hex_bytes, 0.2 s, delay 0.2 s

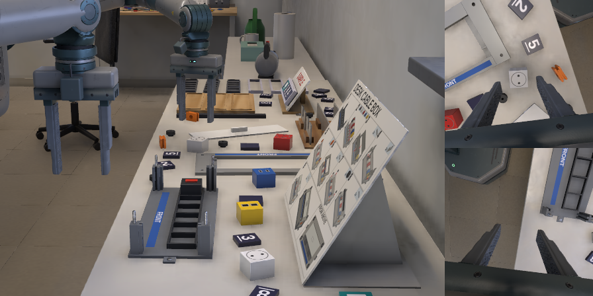R -235 357 1106, 0 100 1, 100 0 -2, 70. L -67 437 1789, 0 100 0, -95 0 30, 68. Base. Camera 533, 0 28 96, 100 0 0

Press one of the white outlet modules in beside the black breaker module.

8008008008008008007427D880E80F800800800782800800800
